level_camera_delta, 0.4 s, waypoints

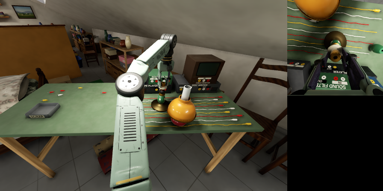R 129 337 616, 0 100 0, -99 0 -13, 40. Base. Camera 1308, 0 58 82, 100 0 0

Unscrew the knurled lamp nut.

R500500500500486500481 B500500500
